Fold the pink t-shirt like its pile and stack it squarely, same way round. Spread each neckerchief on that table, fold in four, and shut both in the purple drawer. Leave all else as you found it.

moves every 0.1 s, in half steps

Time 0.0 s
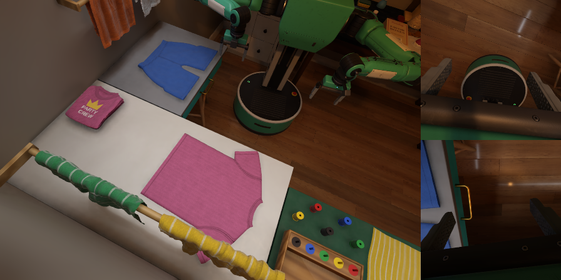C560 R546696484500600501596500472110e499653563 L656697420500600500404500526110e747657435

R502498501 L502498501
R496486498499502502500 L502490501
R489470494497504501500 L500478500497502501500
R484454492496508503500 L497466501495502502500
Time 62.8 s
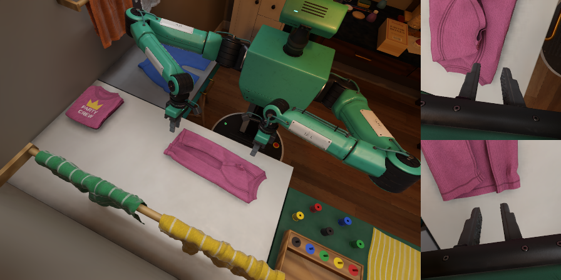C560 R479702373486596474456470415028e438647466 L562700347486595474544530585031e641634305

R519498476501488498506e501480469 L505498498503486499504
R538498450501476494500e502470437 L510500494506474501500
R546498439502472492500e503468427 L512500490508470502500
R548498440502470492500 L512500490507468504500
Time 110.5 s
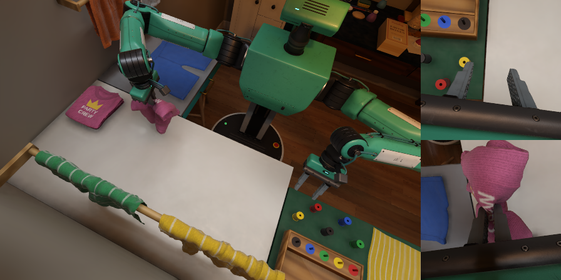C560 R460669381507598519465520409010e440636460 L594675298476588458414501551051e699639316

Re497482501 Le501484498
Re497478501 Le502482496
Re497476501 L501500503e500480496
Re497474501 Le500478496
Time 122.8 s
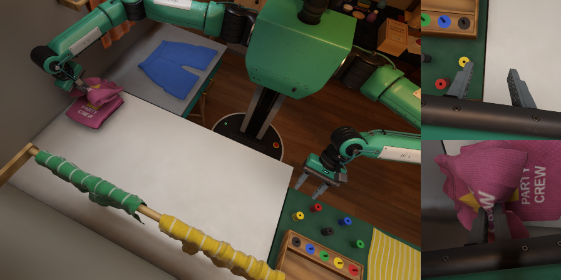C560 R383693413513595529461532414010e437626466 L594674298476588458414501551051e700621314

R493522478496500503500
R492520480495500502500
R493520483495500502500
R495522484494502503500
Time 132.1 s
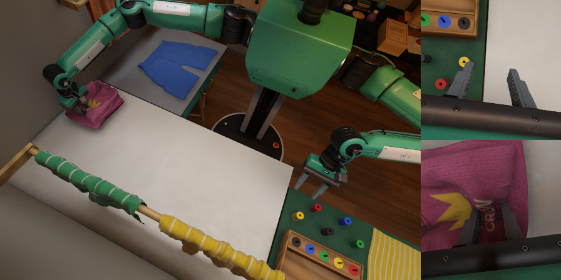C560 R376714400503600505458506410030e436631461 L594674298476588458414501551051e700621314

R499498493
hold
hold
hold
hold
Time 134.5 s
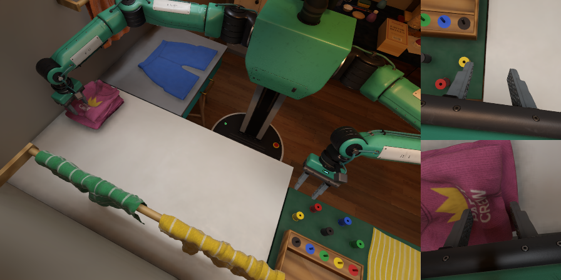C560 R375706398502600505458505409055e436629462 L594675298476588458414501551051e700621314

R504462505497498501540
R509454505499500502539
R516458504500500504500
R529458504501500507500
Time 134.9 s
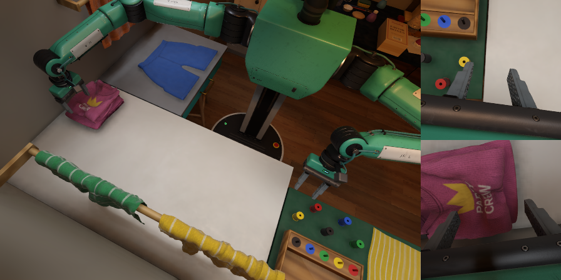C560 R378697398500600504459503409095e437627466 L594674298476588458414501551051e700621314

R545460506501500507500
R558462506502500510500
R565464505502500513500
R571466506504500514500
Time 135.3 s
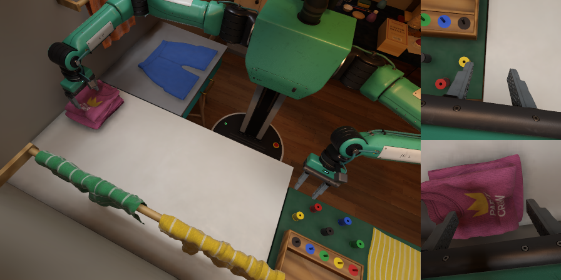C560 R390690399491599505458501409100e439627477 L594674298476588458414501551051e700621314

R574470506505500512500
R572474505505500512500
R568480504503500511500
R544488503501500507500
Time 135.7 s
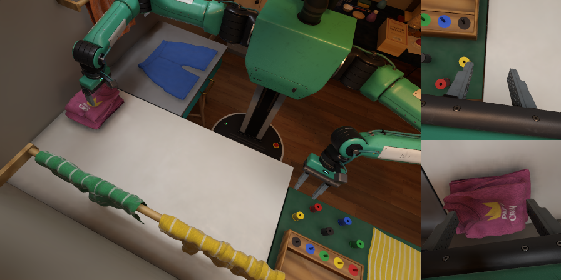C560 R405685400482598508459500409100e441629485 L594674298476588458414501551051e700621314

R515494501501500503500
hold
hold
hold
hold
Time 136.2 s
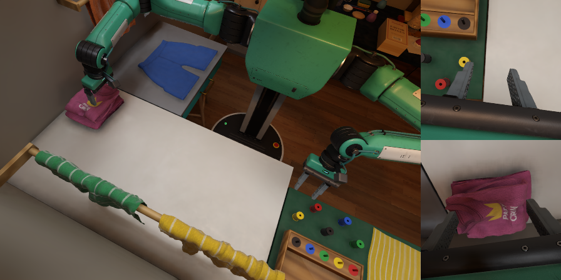C560 R405685400482598508459500409100e441629485 L594675298476588458414501551051e700621314

R495508509497500494510
R487520516495500488500
R482528522494500486500
R482532522494500486500
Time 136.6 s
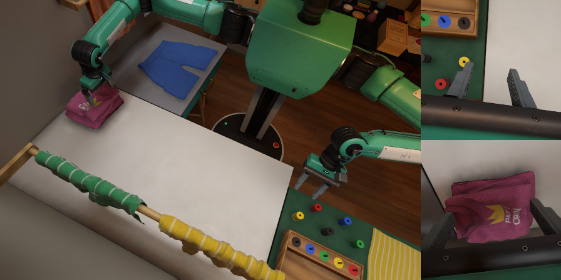C560 R402689403489599505458500409110e442630487 L594674298476588458414501551051e700621314

R482534520492500485500
R485534519493500487500
R490534515496500491500
R494534511497500494500
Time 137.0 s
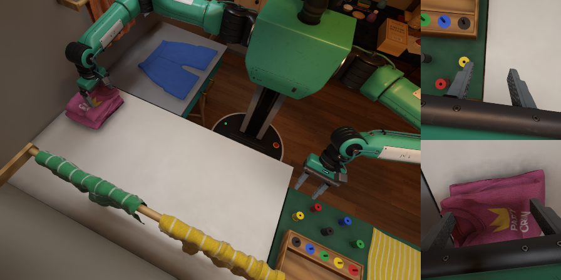C560 R399696406498600501458500409110e442630488 L594674298476588458414501551051e700621314

R497532505
R502530501
R503530499
R502528501
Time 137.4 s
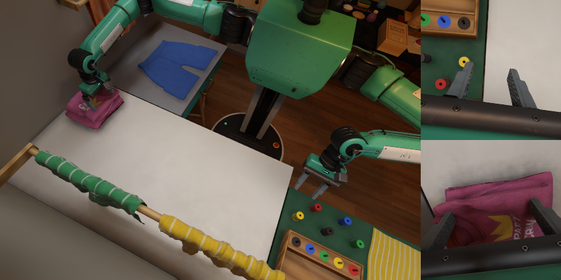C560 R398704407500600500458500409110e442631487 L594674298476588458414501551051e700621314

R502526501
R502522501
R504518502
R504514502
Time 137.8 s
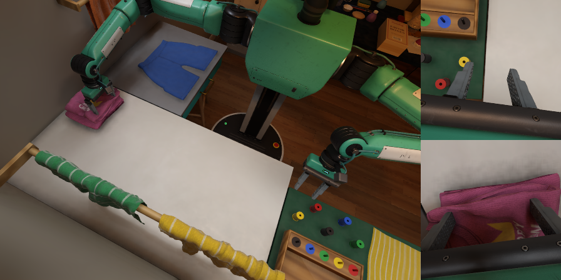C560 R398710407500600500458500409110e442631486 L594674298476588458414501551051e700621314

hold
R503500499
hold
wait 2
R502498501
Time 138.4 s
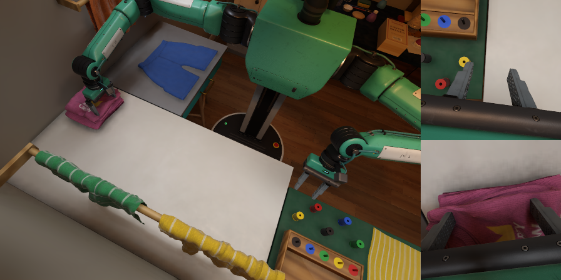C560 R398711407500600500458500409110e441631486 L594674298476588458414501551051e700621314

R502500501
R502502501
R502502501
R502502501
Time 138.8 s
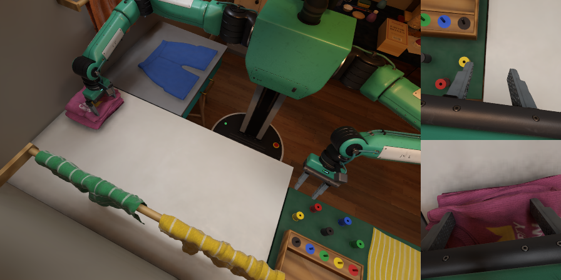C560 R398712407500600500458500409110e441631486 L594674298476588458414501551051e700621314

R502502501
R504502502
hold
R502500501
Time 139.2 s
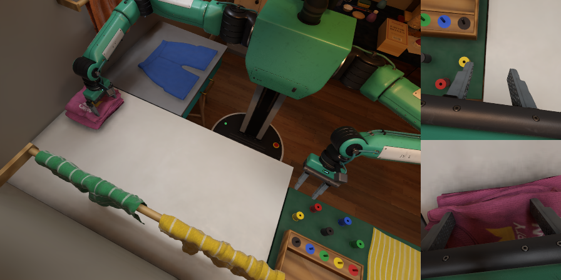C560 R398713407500600500458500409110e441631486 L594674298476588458414501551051e700621314

hold
R502500501
hold
R504500502
hold
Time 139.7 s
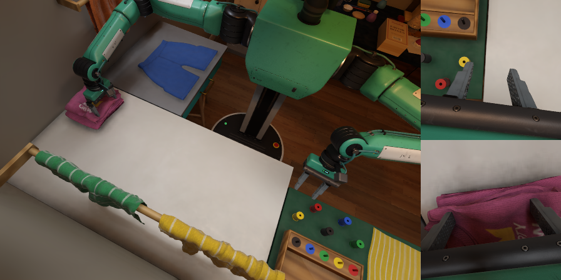C560 R398713407500600500458500409110e441631485 L594674298476588458414501551051e700621314

R502500501
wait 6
R502500501
R502502501
R502504501
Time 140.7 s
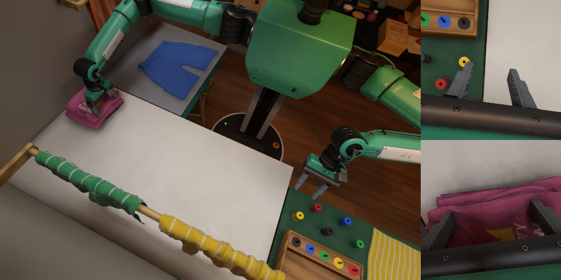C560 R398714407500600500458500409110e441632485 L594674298476588458414501551051e700621314

R502506501
R502506501
R502506501
R502506501
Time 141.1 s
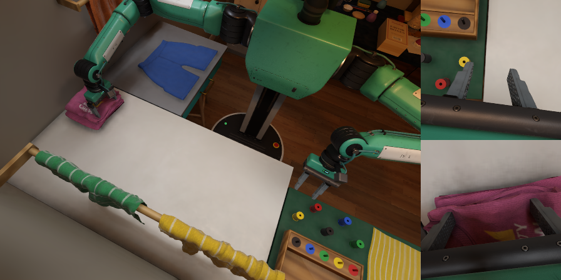C560 R398715407500600500458500409110e441632485 L594674298476588458414501551051e700621314

R502504501
R502504501
R504506502
R504508502
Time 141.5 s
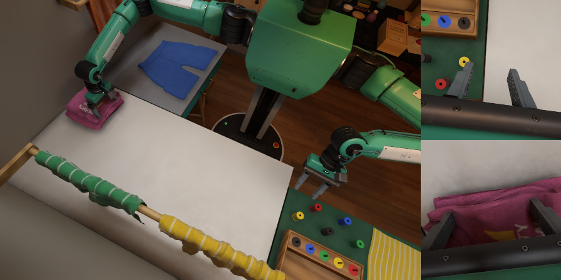C560 R398717407500600500458500409110e441632484 L594674298476588458414501551051e700621314

R502506501
R502506501
R502508501
hold
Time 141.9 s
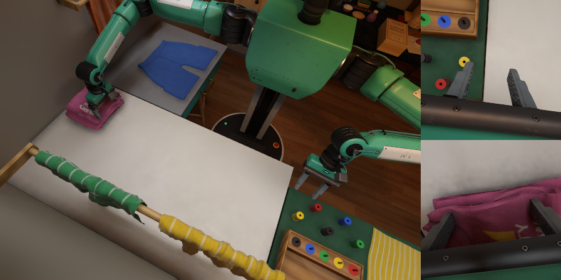C560 R398718407500600500458500409110e441632484 L594674298476588458414501551051e700621314

hold
R502498501
hold
hold
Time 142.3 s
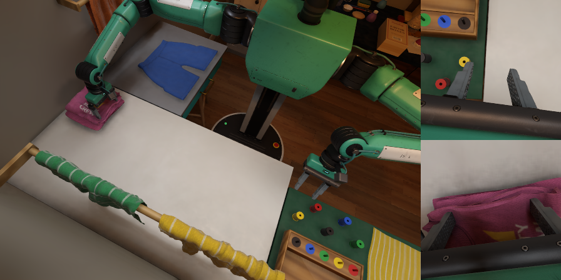C560 R398718407500600500458500409110e441632484 L594674298476588458414501551051e700621314

hold
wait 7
R501478503
R501454503
R501446503
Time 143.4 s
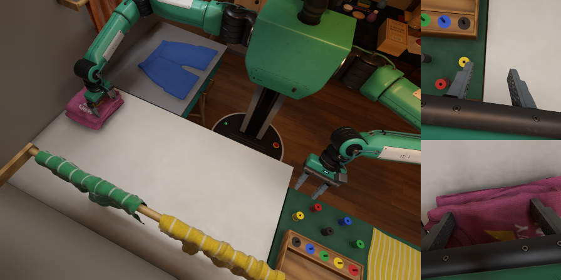C560 R398714407500600500458500409110e441632486 L594675298476588458414501551051e700621314

R501446503500502500500
R501452503
R496460503
R485468508501500503500
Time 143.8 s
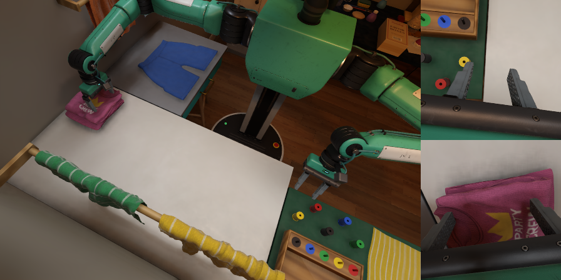C560 R398705408500600500458500409110e442631488 L594674298476588458414501551051e700621314

R471474516502500505500
R450478526504500509500
R431482531507500513500
R429490530506500514500
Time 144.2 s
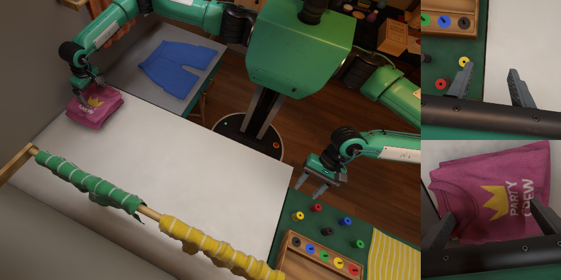C560 R389700412495600502458500409110e442631487 L594674298476588458414501551051e700621314

R440496527505500512500
R466496518504500509500
hold
hold
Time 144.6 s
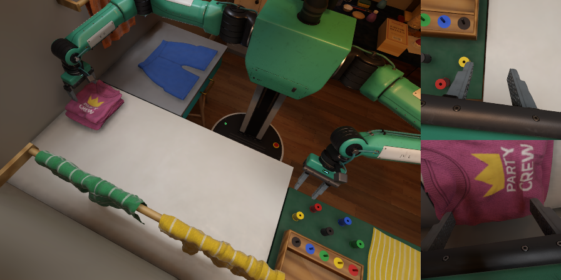C560 R378699416488599506458500409110e441631486 L594674298476588458414501551051e700621314

hold
R479502509501498503500
R457508518502498505500
R459514517502500505500
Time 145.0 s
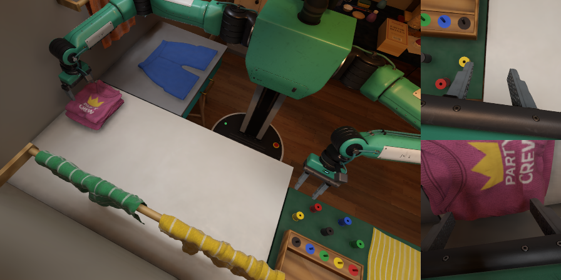C560 R373700418486599506458500409110e441631484 L594674298476588458414501551051e700621314

R473518513
R487518507501500503500
R495520504
R499524502
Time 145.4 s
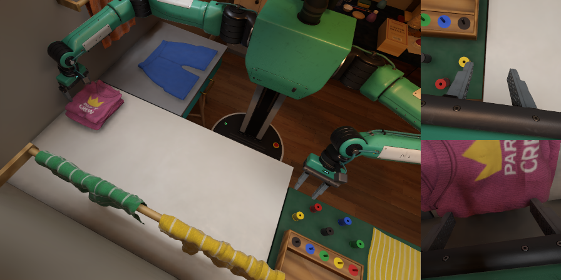C560 R369705420484598507458500409110e440631482 L594674298476588458414501551051e700621314

R501526503
R501528503
R502526501
R502516501
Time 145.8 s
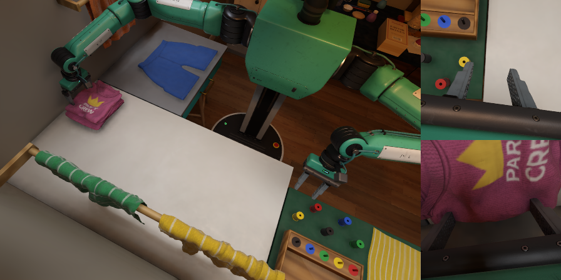C560 R368711420484598507458500409110e440632481 L594674298476588458414501551051e700621314

hold
hold
hold
R503498499
R503502499
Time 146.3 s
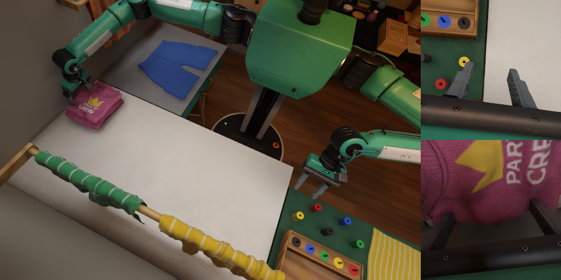C560 R368712420484598507458500409110e440632480 L594674298476588458414501551051e700621314

R502506501
R502506501
R502506501e496496491
R504508502e497496494
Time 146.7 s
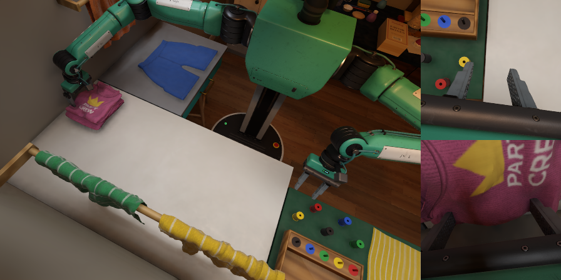C560 R368714420484598507458500409110e440632480 L594674298476588458414501551051e700621314

R503506499e498498492
R502508501
R502508501
R502510501
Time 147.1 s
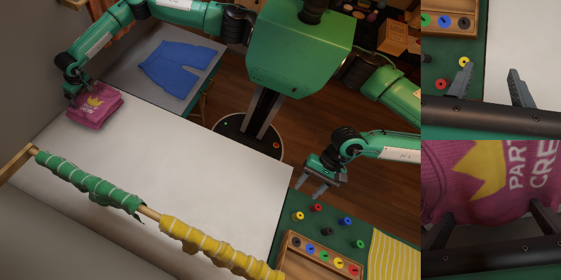C560 R368716420484598507458500409110e439632479 L594674298476588458414501551051e700621314

R502496501
hold
hold
hold
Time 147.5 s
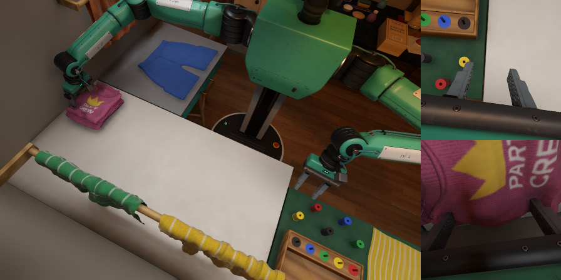C560 R368715420484598507458500409110e439632479 L594675298476588458414501551051e700621314

hold
hold
R503482504
R503464504
R504454502
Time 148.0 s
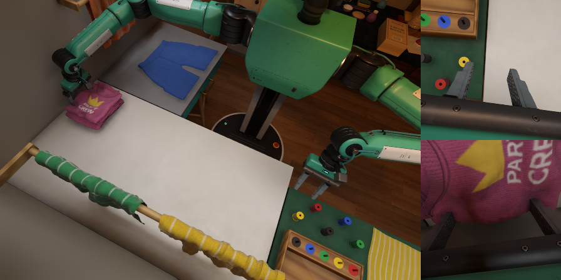C560 R368711420484598507458500409110e440632480 L594674298476588458414501551051e700621314

R507450499
R509450500
R510452498501500503500
R515454492
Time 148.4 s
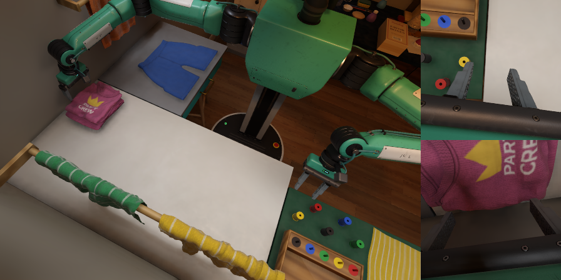C560 R370702419483598507458500409110e441631483 L594674298476588458414501551051e700621314

R526456489
R542458481
R555460473502500501500
R566464465
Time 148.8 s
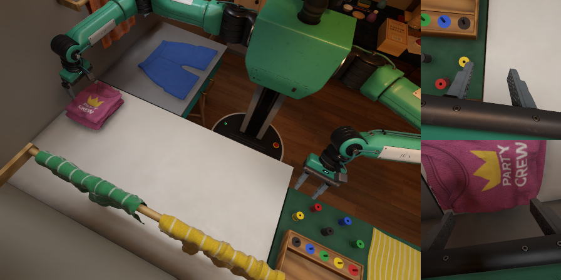C560 R380692414483598508458500409110e442630486 L594674298476588458414501551051e700621314

R575466461
R582470457
R587472456500500500500
R583478458
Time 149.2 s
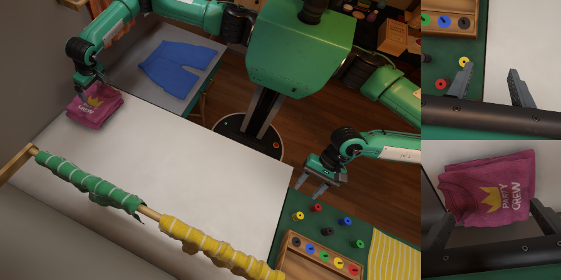C560 R397686405482598508458500409110e442630487 L594674298476588458414501551051e700621314

R575482461500500500500
R546490477
R518494492500500500500
hold
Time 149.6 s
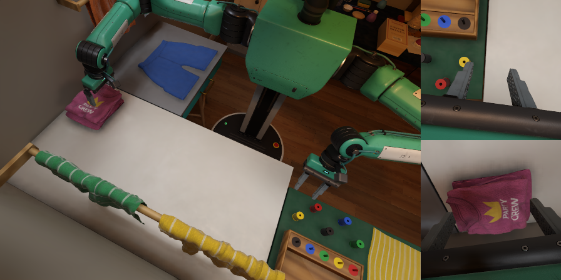C560 R405685400482598508458500409110e441630485 L594675298476588458414501551051e700621314

hold
hold
hold
R516492486496490507497 L499498493498502504509
R532488470492480511500 L494496486494504506500
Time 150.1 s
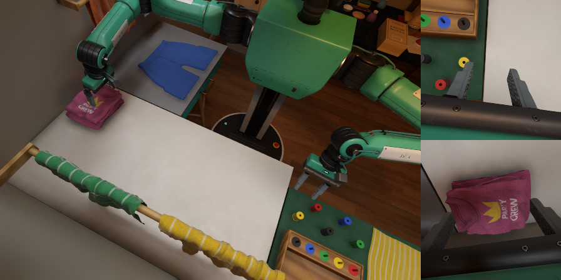C560 R405685400481598508459499409110e441630485 L594674298476587458414501551051e700621314

R541486461488474514500 L493496483494506508500
R541486461488474514497 L494496481494506508500
R542484459488474514500 L494494481494508508500
R541484456487472516497 L492494480494508508500
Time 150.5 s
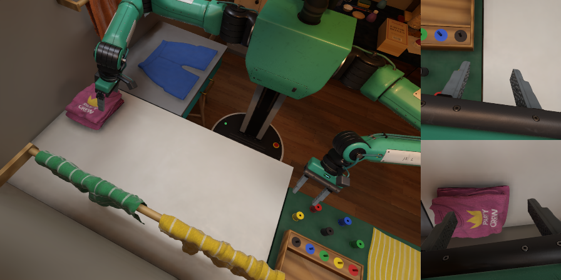C560 R415682390470595493480487403104e442630486 L592674293468584455417499556060e702623315

R542486455489472517500 L490496481494508508500
R544486456489472517497 L491494479491506509500
R546486452487472516500 L492494477491506509500
R546484452487472516497e496492486 L491494479493508510500
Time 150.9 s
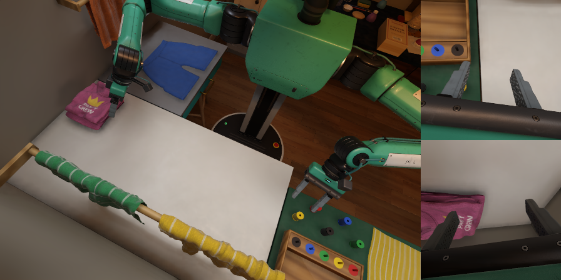C560 R424679380461589478504477403098e441630485 L590673288461579452420497560060e704624316

R545484449487472516500e496492482 L491494479493508510500
R545486449487472516497e494494481 L492496477493508510500
R546486448487470516500e494498477 L490496476493508510500
R547486446487470516497e494496474 L490494476491508509500
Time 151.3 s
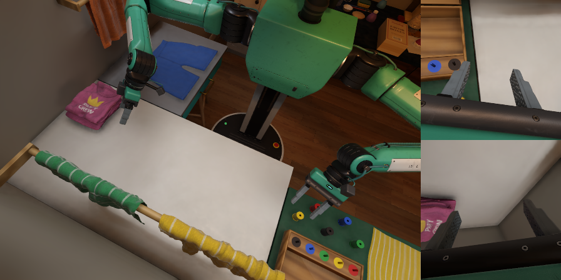C560 R434676368458581460528470409092e440628481 L587672283453573451424495565060e705626317

R547488446487472516500e494496472 L489494478491508509500
R545486445487472516497 L488494476492510511500
R545486445487470516500 L488494476492510511500
R547488446488470514497 L490492476490508510500
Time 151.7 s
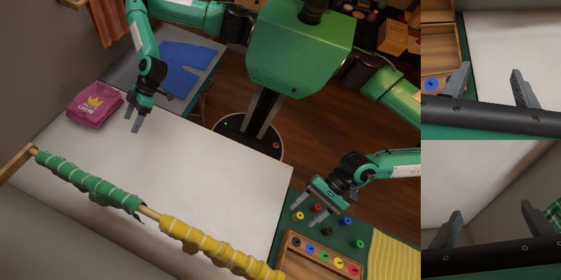C560 R443674356459572444550467420086e438628475 L584671277444566450430494571060e707628318

R546490443488472514500 L490494476490508510500
R544490442487472516497 L487494477493508510500
R544490444487472516500 L488494476493508510500
R544490444488474514497e494494456 L489494478490510510500e499502502
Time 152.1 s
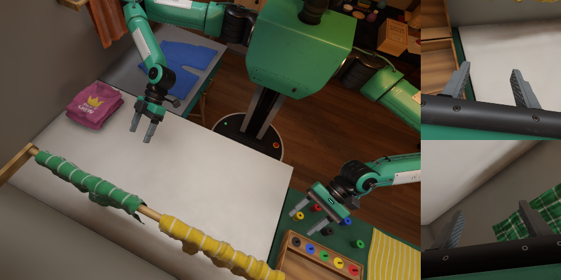C560 R452672344464563431568467434080e437628467 L582670272438560449434494575060e707630318

R544490444490474515500 L490494476490508510500
R544488444490472515497 L490492476493508510500
R541492445488472514500 L490494476493508510500
R539492444488474514497 L489494478490508510500
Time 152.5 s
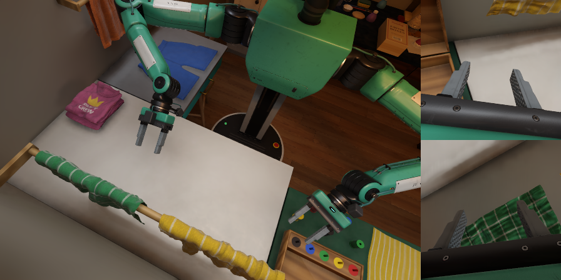C560 R462671330474552419584471455074e436627458 L579669266429550450440495580060e707631318

R541490445487474516500 L489494478490508510500
R539490444487474516497 L489494478493508510500
R538492446488474514500e501502455 L489494478493508510500
R536492445488474514497e502502454 L491494479491508509500
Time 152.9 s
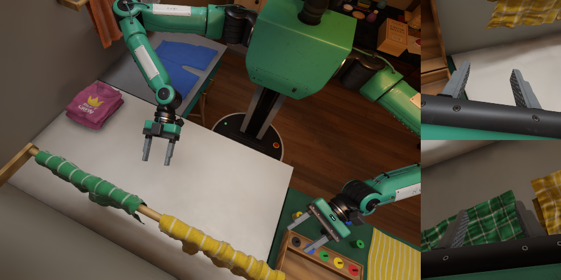C560 R471669317486542410594478475068e436628448 L576668261423542452445496584060e706633317

R535492446488474514500 L491494479492508507500
R534492448489474512497e504524459 L491492479494508508500e491498495
R531494451491476513500e504540463 L490494481493508510500e484500492
R530496452489478512500e506540463 L492496482493506510500
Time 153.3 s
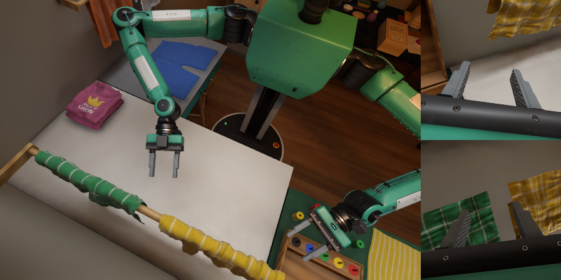C560 R478668305500534406599487495062e437633439 L574667256418534455451498587060e704633316

R530496452489478512500e509534457 L492496482494506508500
R530492452489478512500e509530462 L492492482494506508500
R528494456491478513500e510522460 L492492485494506506500
R525496461492480511497e510520464 L491496486494506506500
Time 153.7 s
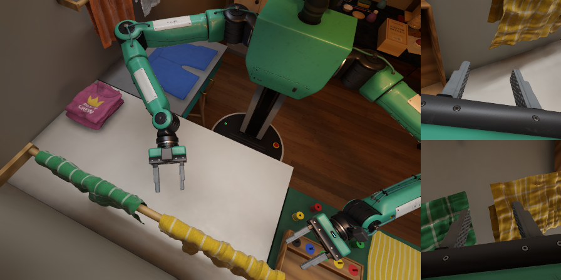C560 R484668294513528405599497513062e439639431 L572667252414528457455499589060e702633315

R514496478494488506500e507510474 L495496493
L500498500
hold
R501496503
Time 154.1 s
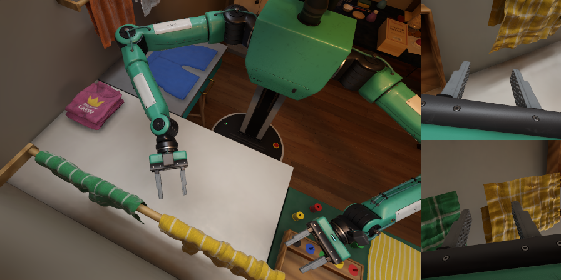C560 R486667291518526405598500518059e440640428 L572666250413526458457500590060e701632314

hold
hold
hold
hold
hold
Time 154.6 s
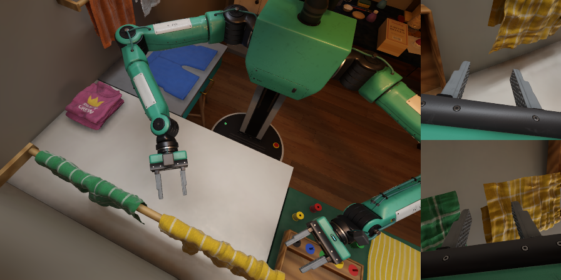C560 R486667291517526405598499518059e440640428 L572666250413526458456500590060e701632314

hold
R498498504
R498500504
hold
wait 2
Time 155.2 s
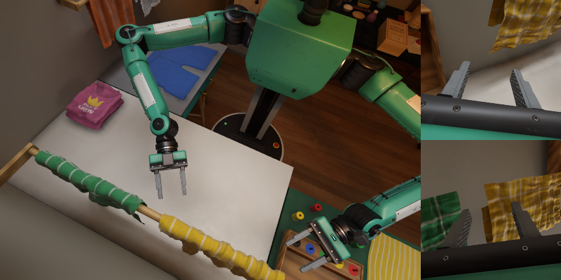C560 R486668291518526405598499518059e440640428 L572666250413526458456500590060e701632314

R498500492499500502497 L488500496498500499497
R497504480 L475502491
R495506470500500500497e511518472 L468502488500500500497
R497506467e512522468 L466504487
